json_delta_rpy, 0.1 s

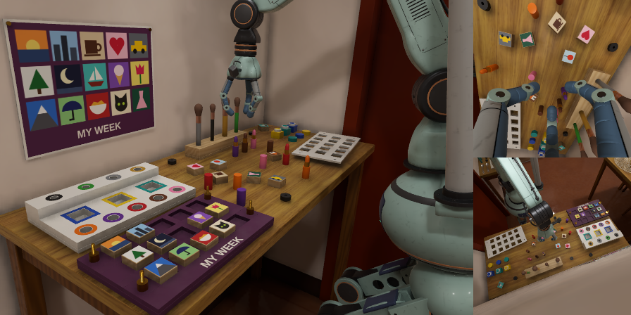R 432 116 166, 0 1 -100, 96 -27 0, 47, tips 0 -31 146, 28 16 147, -27 16 147. Base. Camera -97 951 370, 51 -79 -33, -83 -55 4

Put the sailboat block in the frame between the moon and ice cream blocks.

{"arm": {"position": {"x": 9.8, "y": -25.7, "z": 0.2}, "rotation": {"roll": 0.0, "pitch": 0.0, "yaw": -1.1}}}
